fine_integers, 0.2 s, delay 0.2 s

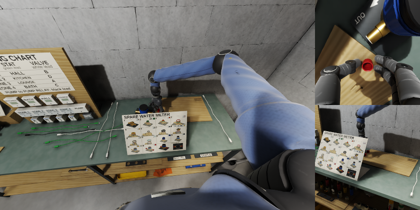R 798 -224 34, 2 -10 -99, 93 37 -2, 36, tips 0 -30 177, 15 29 178, -15 29 179. Base. Head -16 46. Camera 136 -28 826, 66 -19 -72, -28 -96 0
79798,-22441,3398,17279,25385,-1133,3614,0,-2988,17686,1517,2860,17818,-1517,2891,17858,0,0,0,-2790,8026

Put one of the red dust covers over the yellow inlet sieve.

79812,-22447,3410,17278,25387,-1128,2190,0,-2153,17685,1517,2191,17818,-1517,2080,17859,-5,-4,-2,-2767,8032
